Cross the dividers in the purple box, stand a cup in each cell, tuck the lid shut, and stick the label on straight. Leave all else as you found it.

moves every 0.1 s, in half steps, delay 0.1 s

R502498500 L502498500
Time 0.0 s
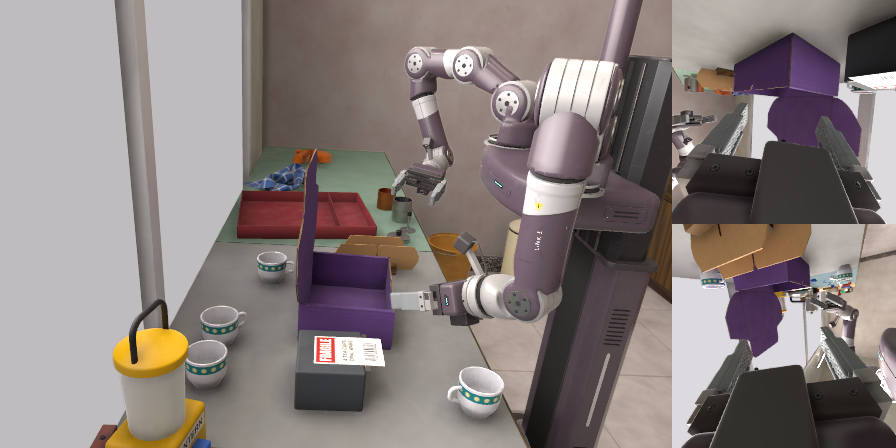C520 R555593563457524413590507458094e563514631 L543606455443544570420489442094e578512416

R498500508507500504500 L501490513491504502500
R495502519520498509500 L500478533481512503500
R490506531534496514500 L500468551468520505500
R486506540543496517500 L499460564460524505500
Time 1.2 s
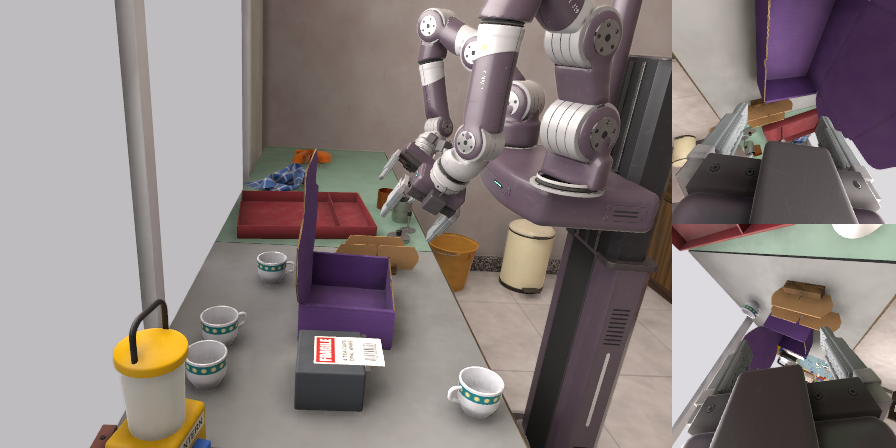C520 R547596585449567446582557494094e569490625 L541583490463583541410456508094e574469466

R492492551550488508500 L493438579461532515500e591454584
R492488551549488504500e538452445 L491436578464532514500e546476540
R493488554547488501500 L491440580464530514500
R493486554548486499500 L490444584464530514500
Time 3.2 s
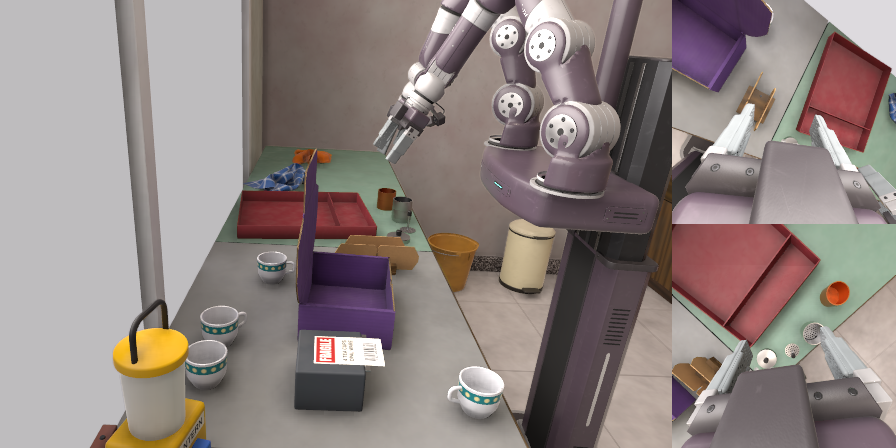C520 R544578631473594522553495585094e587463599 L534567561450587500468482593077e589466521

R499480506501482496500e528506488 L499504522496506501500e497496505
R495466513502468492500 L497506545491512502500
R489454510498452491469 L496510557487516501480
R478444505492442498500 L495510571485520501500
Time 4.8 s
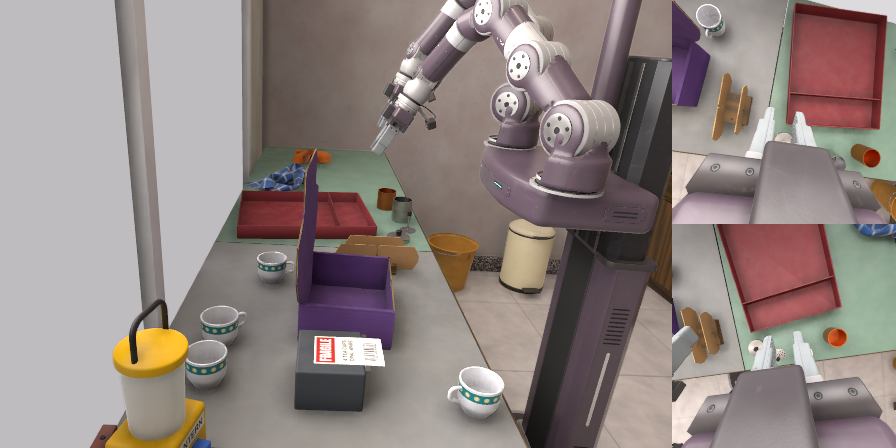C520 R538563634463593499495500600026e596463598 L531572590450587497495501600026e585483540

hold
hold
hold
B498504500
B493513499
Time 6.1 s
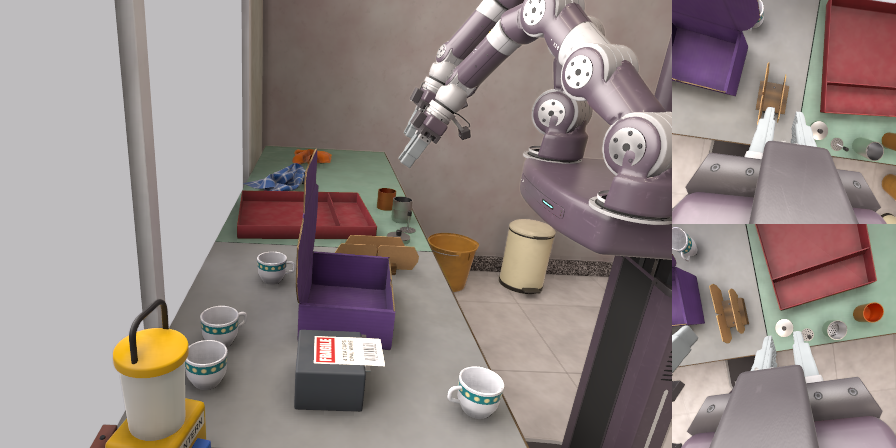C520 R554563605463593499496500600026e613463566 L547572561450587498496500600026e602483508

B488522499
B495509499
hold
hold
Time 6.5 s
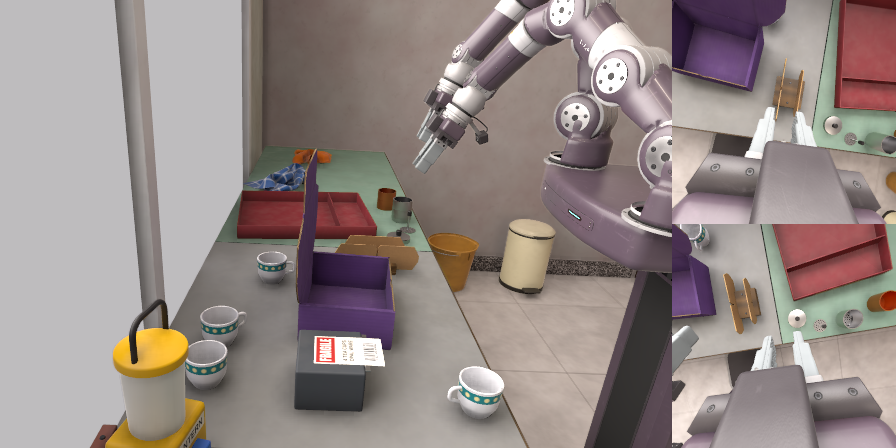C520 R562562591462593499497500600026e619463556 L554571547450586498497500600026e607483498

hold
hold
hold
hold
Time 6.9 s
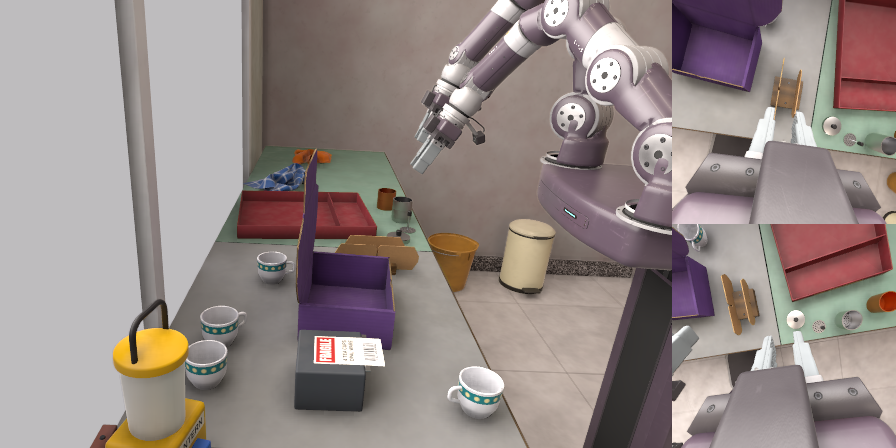C520 R561563593463593498497500600026e618463556 L553572549450587498497501600026e607483498

hold
hold
R500502498 L500502498
R501510496e500512500 L501510496e500512500
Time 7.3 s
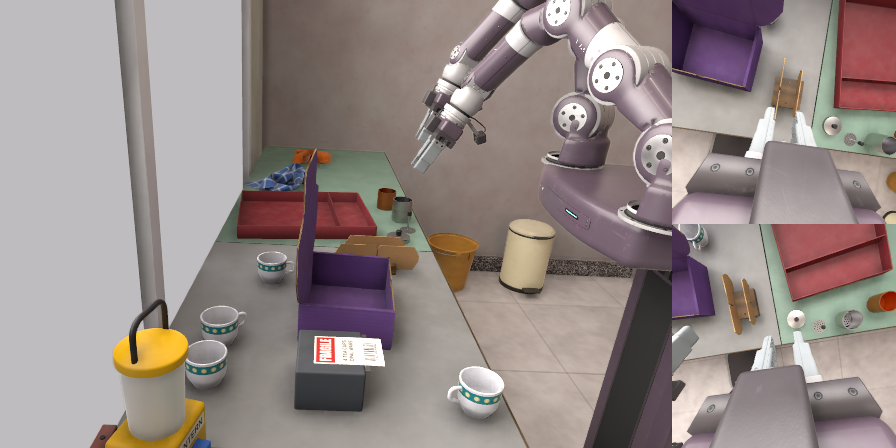C520 R561563593463593499497500600026e618463556 L553572549450587498497500600026e607483498

R503522497e500526500 L503522497e500526500
R502534499e500538500 L503536497e500538500
R502544499e497544503 L502546499e499546504
R500548498e497544503 L500548498e499548504
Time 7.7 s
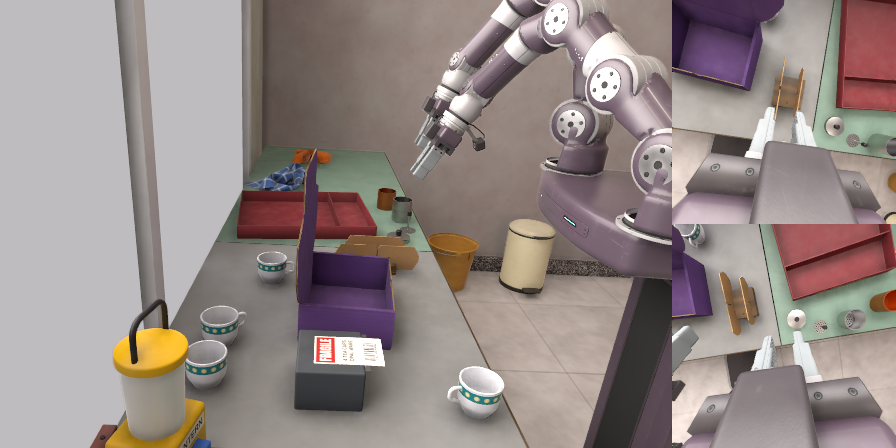C520 R561568593463593499497500600026e618468556 L553577548450587498497500600026e607488498

R500546498e497544503 L500544498e500546502
R502540499e500544502 L500540498e500544502
R503540497e500542500 L502540499e500544502
R503538497e500540500 L502538499e500542500
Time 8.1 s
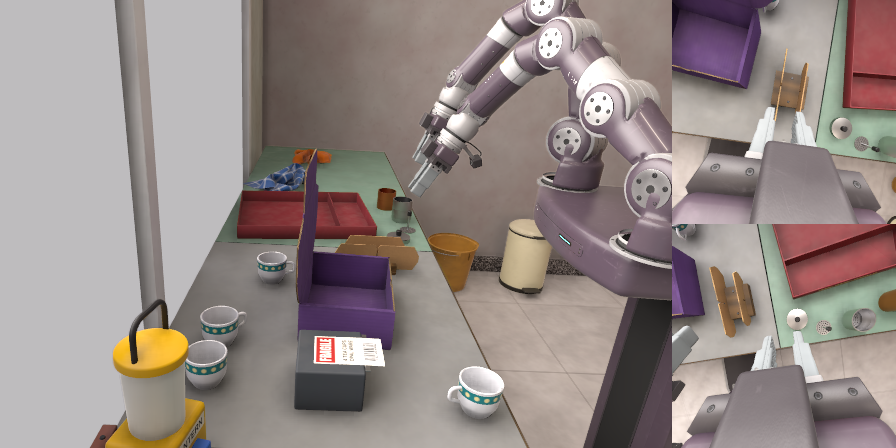C520 R561579593463593499497500600026e618477556 L553587549450587498497500600026e607498498

R502538499e500542500 L503540497e500542500
R500538498e500542500 L500538498e500542500
R500540498e500542502 L500540498e500542502
R502538499e500540502 L502538499e500540502
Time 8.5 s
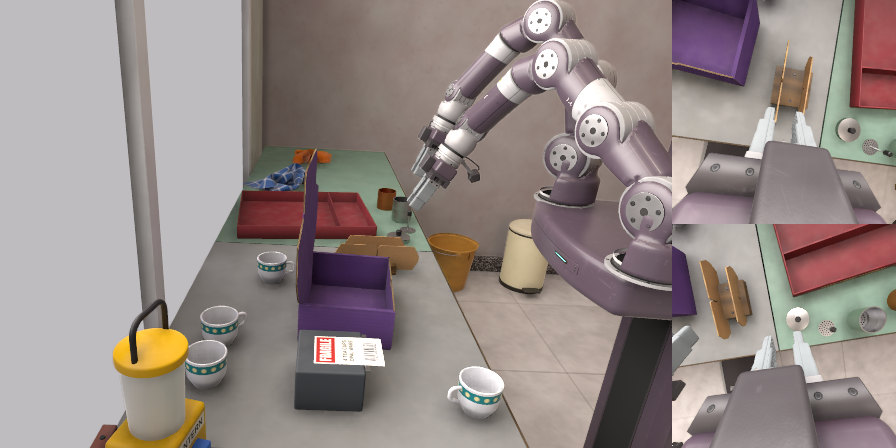C520 R561588593463593499497500600026e618486556 L553596549450587498497500600026e607506498

R502536499e500538502 L503536497e500538500
R502534499e500538500 L503534497e500540500
R501534496e502540499 L500536498e500542500
R501528496e505538497 L500528498e500538498
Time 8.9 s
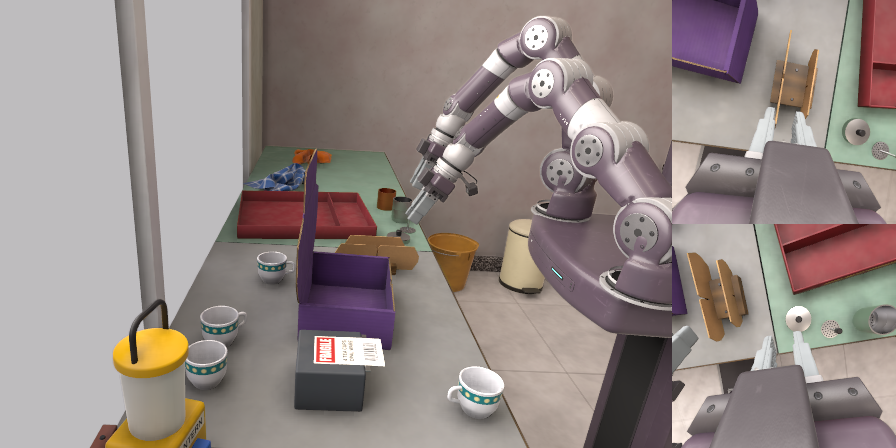C520 R561596593463593499496500600026e618495557 L553605548450587498497500600026e607515498

R502516499e503526497 L502516499e503526497
R502504499 L502504499
hold
hold
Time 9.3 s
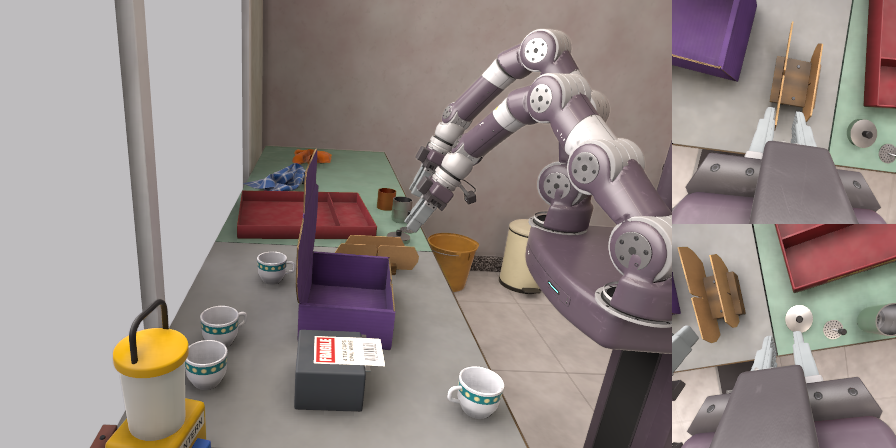C520 R561600593463593499497500600026e619500556 L553609549450587498497500600026e607520498

hold
hold
L494520492
L484540488
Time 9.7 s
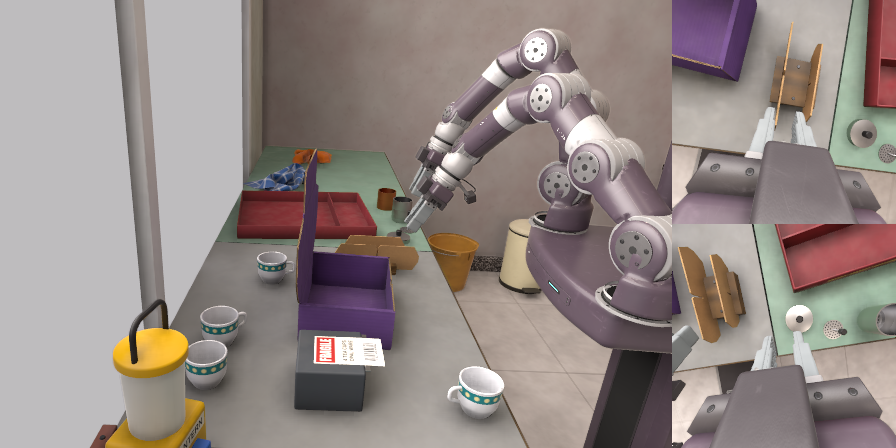C520 R561600593463593499497500600026e619500556 L553609549450587498497500600026e607520498

L482548488
L488550491502500500500
L495544495
L499538496500500500474
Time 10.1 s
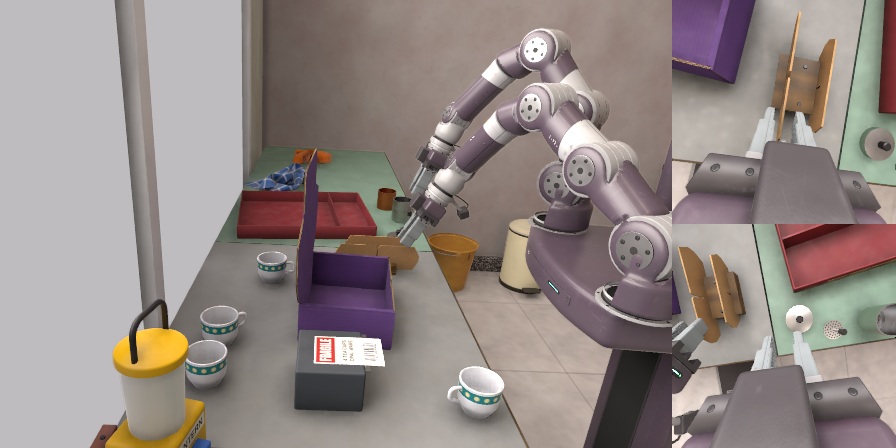C520 R561600593463593499497500600026e619500556 L550620547450587498496500600026e604525500

L500520498
hold
hold
hold
hold
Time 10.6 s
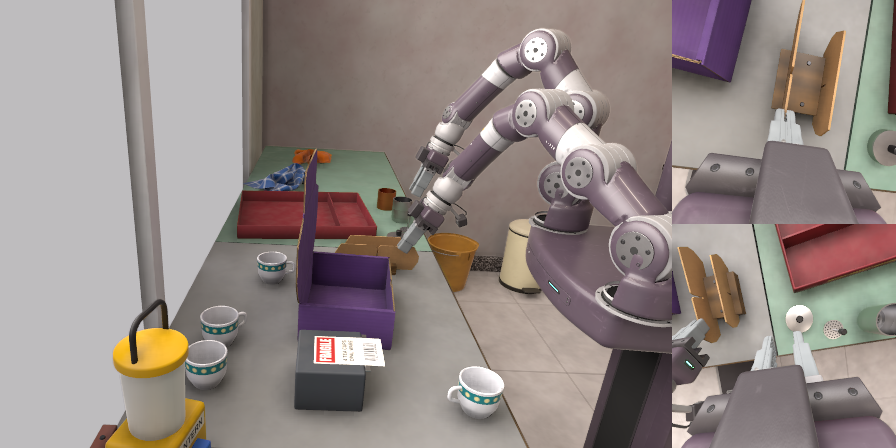C520 R561600593463593499497500600026e619500556 L549624547450587498497500600001e603528501

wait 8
L502478499
L503450497
L517432496
L538426496
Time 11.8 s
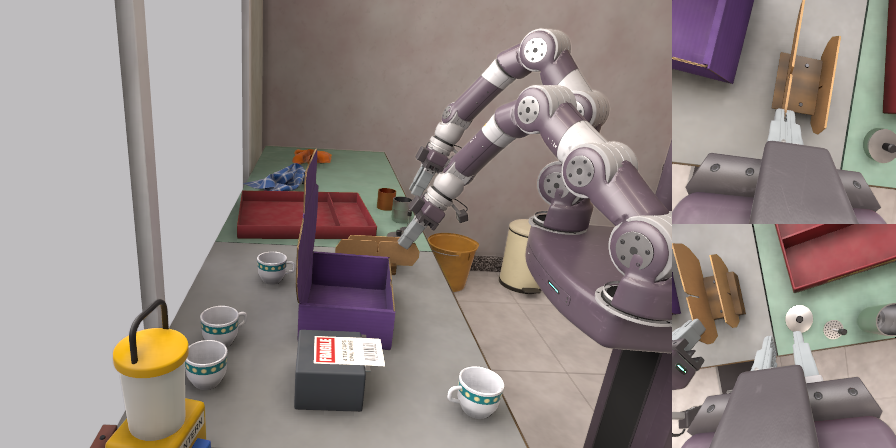C520 R561600593463593499497500600026e619500556 L550619546450587498497500600001e604525500

L552428496501500502500
R500498498 L556428497501502502500
R491504484500500498500 L522436493504512509500
R481510467501500496500 L475444486509522516500
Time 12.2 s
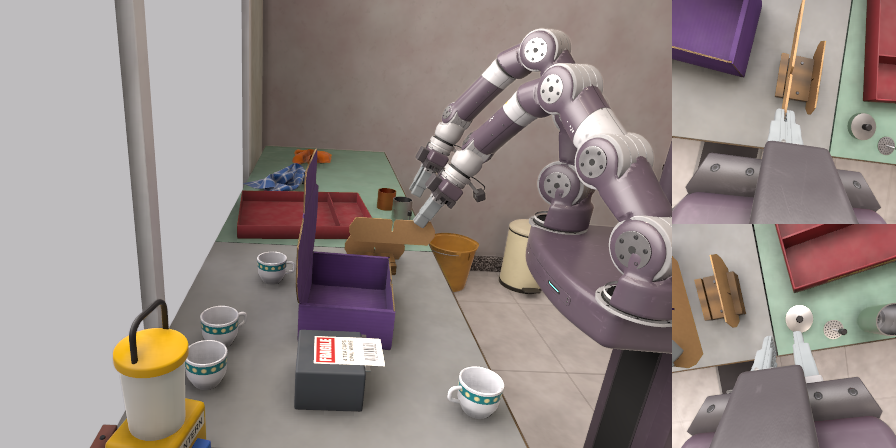C520 R561600593463593499497500600026e618500556 L557606546449586499497499600001e611514494

R467518449501500494500 L441456482513528522500
R456524434500500492500 L426464483513530524500
R453526429500500492500 L424470482511530525500
R453528429500500492500 L425470478509532525500
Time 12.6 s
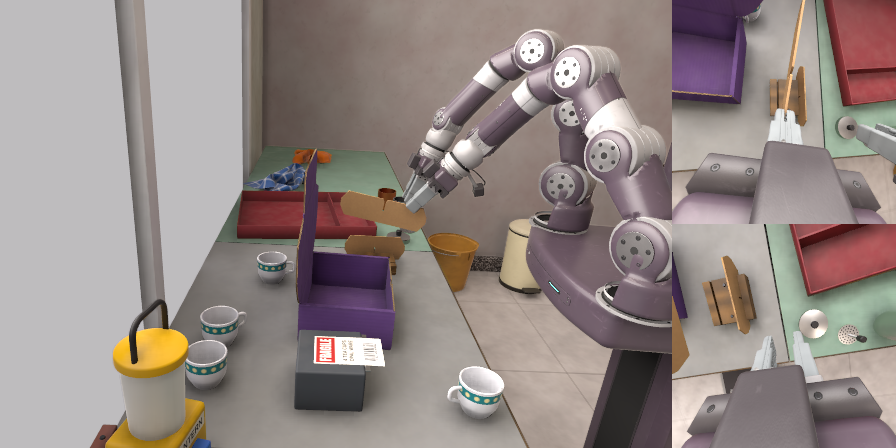C520 R556604585466594499497500600026e613501554 L551595543440579514514493599001e610507485

R455526428499500494500 L430472474505536524500
R453524428499500494500 L433474468503538523500
R459522437499500494500 L437478461501540521500
R469516450499498496500 L441482453497542520500
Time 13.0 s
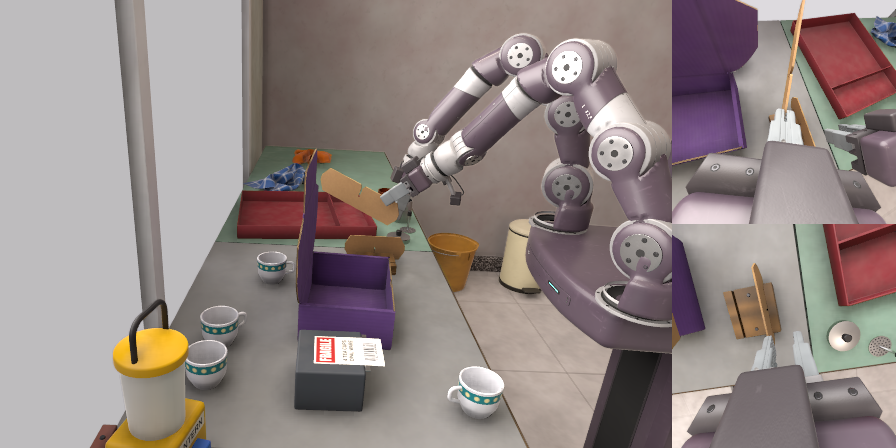C520 R544611568473596500497500600026e603504550 L533589538434565537544493590001e605505476

R482508469499498498500 L449488447492544517500
R496500489500500500500 L452492442488546516500
L443496425482556516500
R502498500 L428500395475576519500
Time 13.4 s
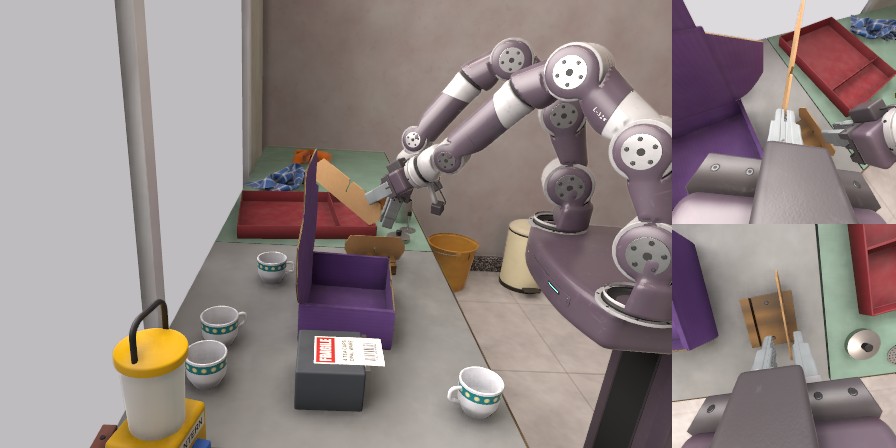C520 R539613561476597500496500600026e598506547 L525587532436560549560498580001e602507470

L416510359469594518500
L405518324461610518500
L438508332475624511500
L474496356489614510500
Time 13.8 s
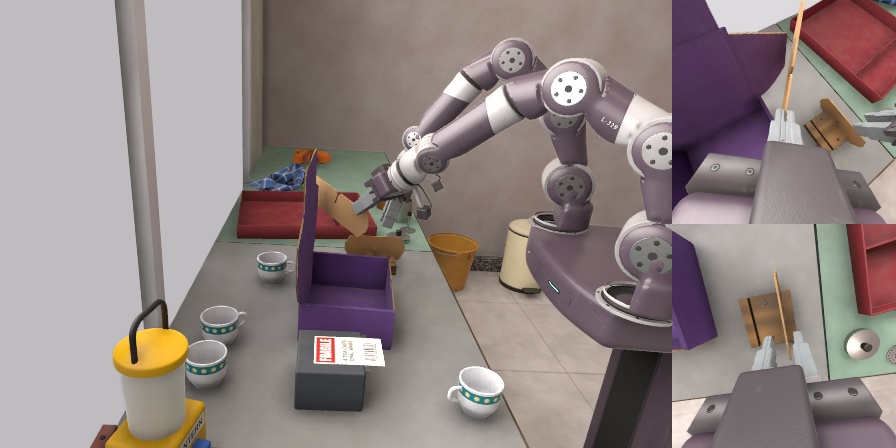C520 R539613561476597499496500600026e598506547 L515593519446571544570509571001e598516462

L495502382491576504500
L500524403481542492500
L501530414477530484500
L504530411475530482500
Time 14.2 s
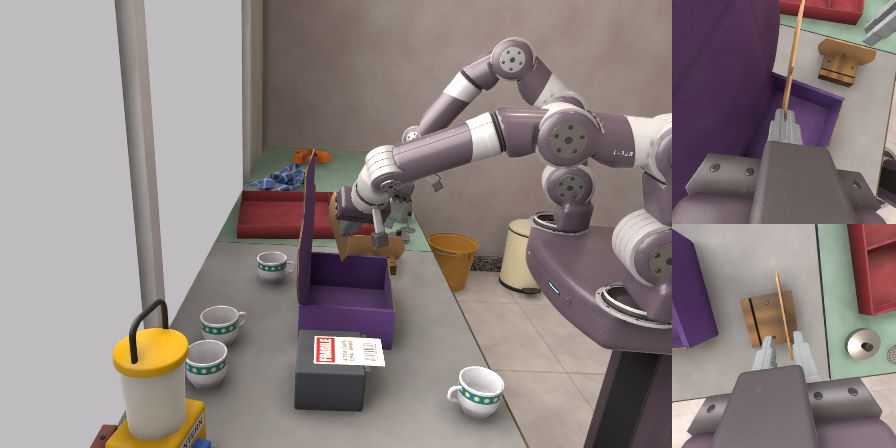C520 R539613561476597499496500600026e598506547 L512594493478576562597513518001e589529448

L507526417479524483500
L506522430483520486500
L504514456488512491500
hold
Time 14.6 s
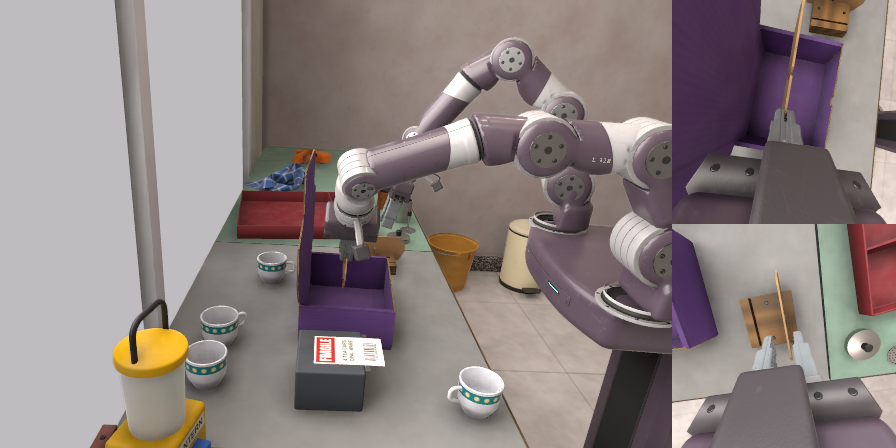C520 R539613561476597499496500600026e598506547 L512599476499585553600502499001e580532443

L502502499
Le484462500
Le483462502
Le483462502
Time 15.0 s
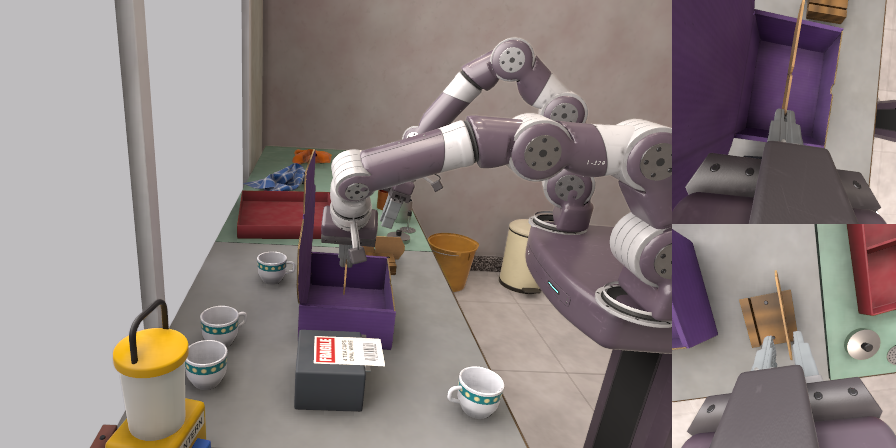C520 R539613561476597499496500600026e599505547 L512601474501586550600500497001e578533442

L502498500500502500500
hold
hold
L507516506500498500500
L511534513500496500500
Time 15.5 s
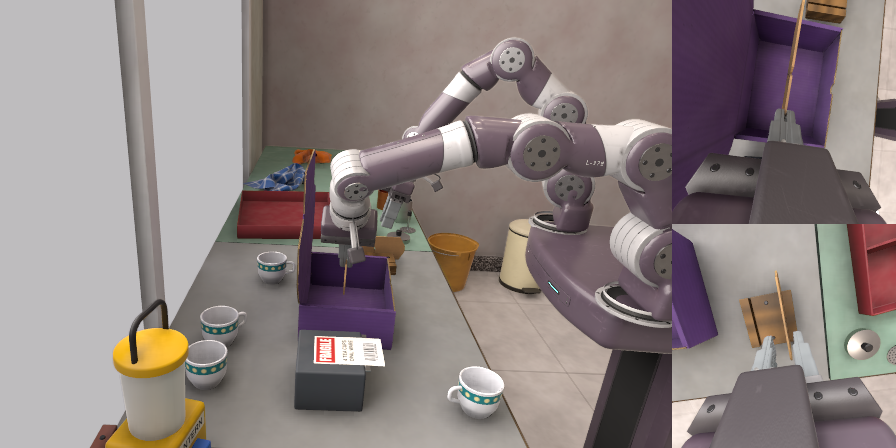C520 R539613561476597499496500600026e598506547 L512601474502586550600500496001e578533442

L510548511
R502502500 L503558503
R504518501 L502566500
R505536503 L500562498
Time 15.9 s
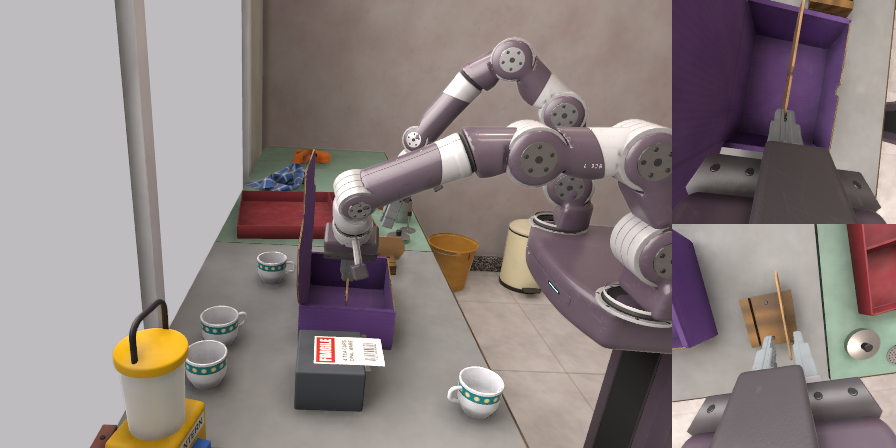C520 R539614561476597499496500600026e598506548 L514611476502586550600500497001e578537443

R505544505 L502554499
R505542503 L502542500
R504538501 L502530500
R502532500 L502522499
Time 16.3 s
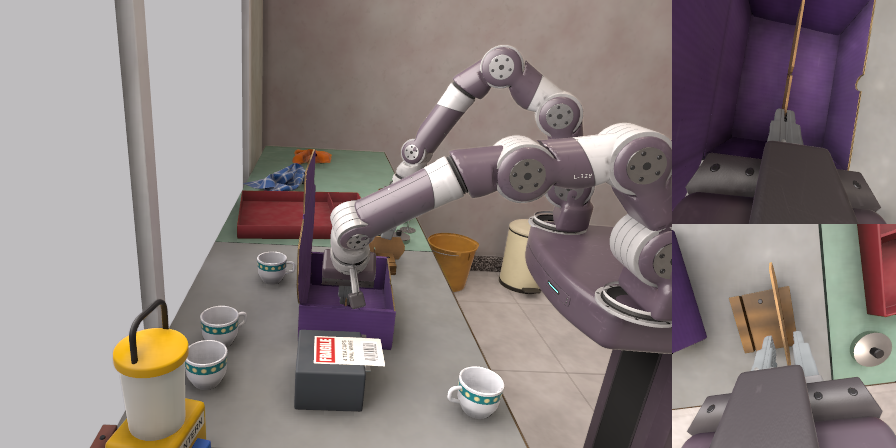C520 R540621562476597499496500600026e594510549 L514622476501586550600500498001e575543444

R502518500 L500512498
hold
hold
R499498498500500500474
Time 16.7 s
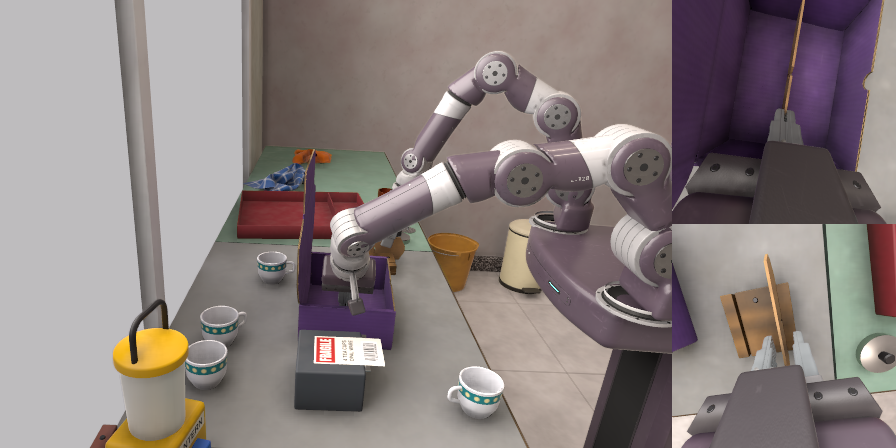C520 R540627562476597499496500600026e591513550 L514625476501586550600500498001e574544444

hold
hold
hold
R502494500
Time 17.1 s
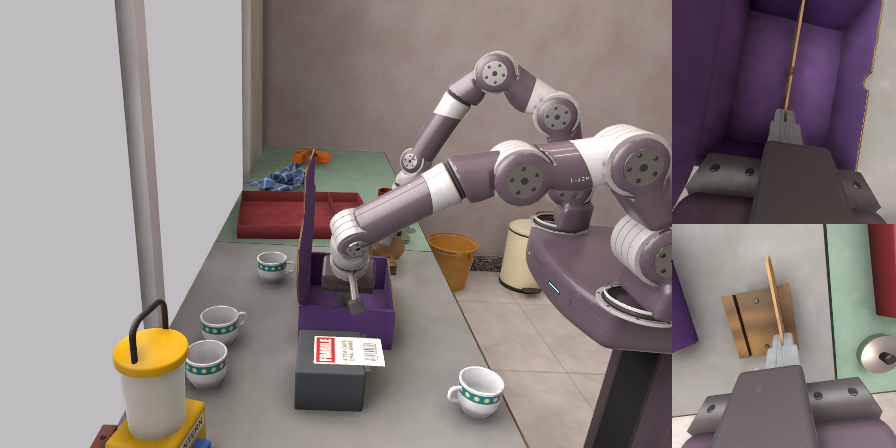C520 R540627562476597499496500600002e591513550 L514625476501586550600500498001e574544444

R502472500
R500448500
R502430499
R501420496
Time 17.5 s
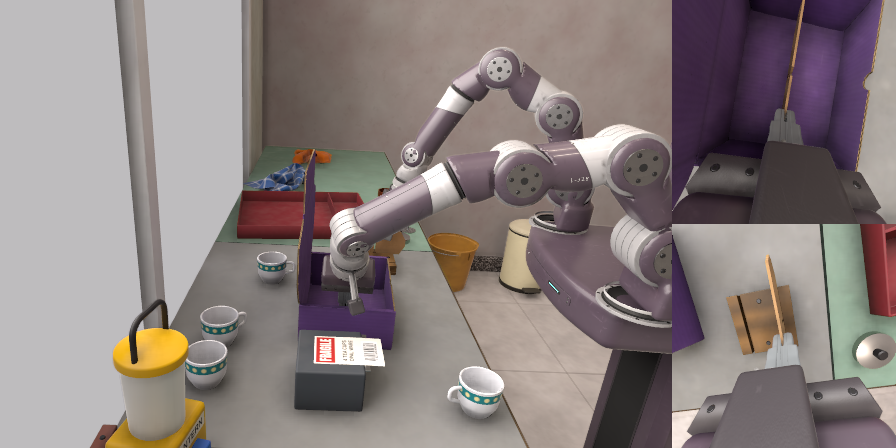C520 R540622562475597499496500600002e594510549 L514625476501586550600500498001e574544444

R496420481
R493428461
R484454435498502500500
R480480411498502500500
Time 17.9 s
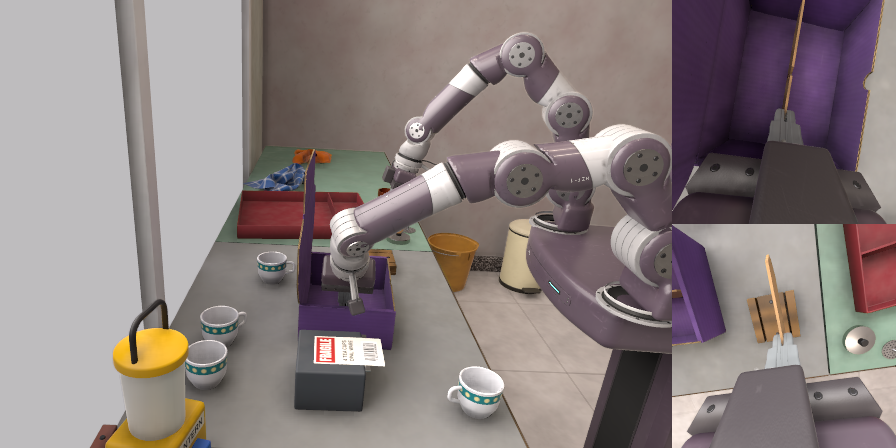C520 R539606558476597500497499600002e603502545 L514625476501586550600500498001e574544444

R476494400
R476500398498502500500
R476500398 L502506499
R478500400
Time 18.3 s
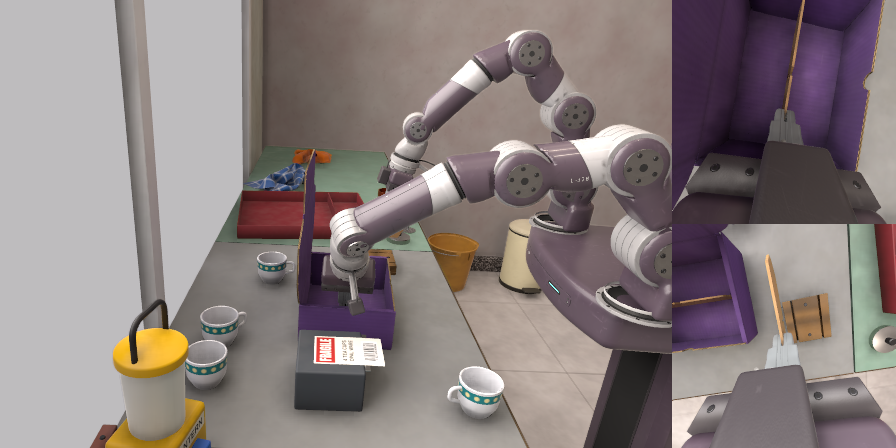C520 R534603539476597500499499600002e601502536 L514625476501586550600500498001e574544444

R478500398498502501500
R478500398
R476500398498502500500
R476500398
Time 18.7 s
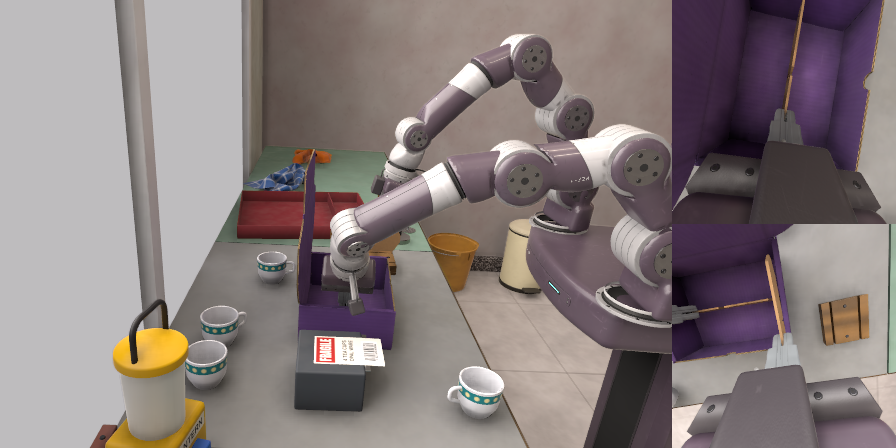C520 R529603518476597501500499600002e597504527 L514625476501586550600500498001e574544444

R476500398
R477502402498502501500
R480512426
R483518451
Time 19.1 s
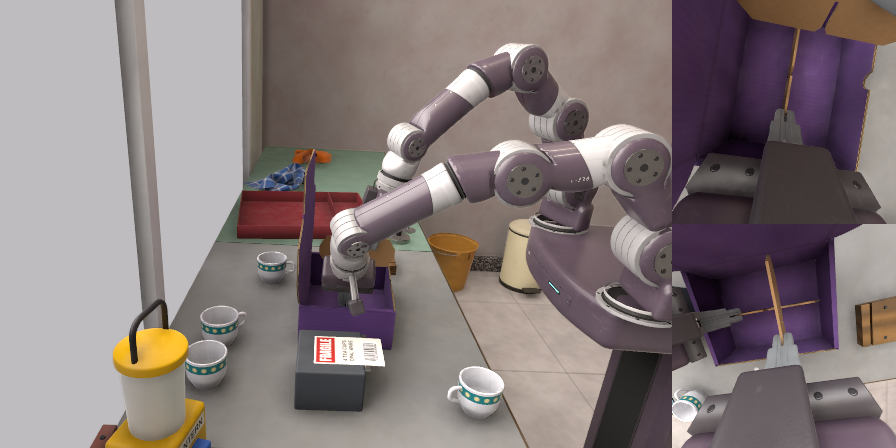C520 R524603497476597501502499600002e592509517 L514625476501586550600500498001e574544444

R487512475
hold
hold
R502500500
